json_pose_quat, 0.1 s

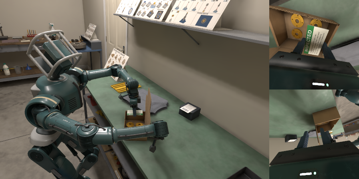R 599 -194 159, -9 70 -71, -100 -6 6, 40. L 501 56 117, 11 0 -99, -3 100 0, 57. Base. Camera 509 -919 781, -2 89 -45, 100 4 4
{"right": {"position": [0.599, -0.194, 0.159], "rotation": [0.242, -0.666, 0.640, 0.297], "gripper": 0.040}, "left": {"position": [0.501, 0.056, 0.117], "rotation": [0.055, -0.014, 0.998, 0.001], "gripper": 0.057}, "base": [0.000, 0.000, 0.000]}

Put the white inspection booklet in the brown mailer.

{"left": {"position": [0.502, 0.020, 0.093], "rotation": [0.057, -0.015, 0.998, -0.001], "gripper": 0.047}}
